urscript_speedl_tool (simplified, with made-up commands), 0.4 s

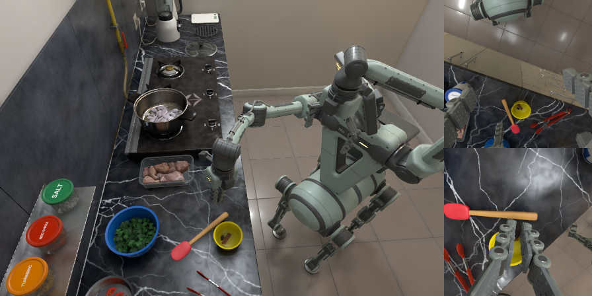R -18 792 494, -12 99 3, 85 8 52, 8. L 295 579 557, 0 100 0, 61 0 -80, 116. Camera 1786, 0 74 67, 100 0 0

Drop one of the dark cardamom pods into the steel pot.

right: speedl(in_tool([0.221, 0.014, -0.072, 0.02, -0.02, 0.41]), a=5)
right: rq_move(237)
left: speedl(in_tool([0.000, -0.001, 0.000, 0.00, 0.00, 0.00]), a=5)
left: rq_move(0)
